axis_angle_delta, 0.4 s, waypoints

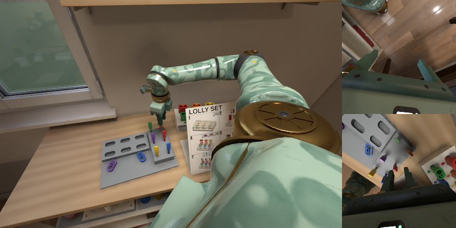R 396 -403 969, 0 -1 -100, 30 -95 1, 28. L 323 430 799, 0 0 -100, 0 100 0, 110. Base. Head -54 43. Camera 102 -67 1416, 43 -60 -68, -81 -58 0

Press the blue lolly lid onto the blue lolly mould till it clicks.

right position: 1.9 10.7 -2.8; rotation: 0.02 0.00 -1.00 24.1
left position: 0.0 0.0 0.0
base: 0.0 0.0 0.0
head: 0.1 0.0
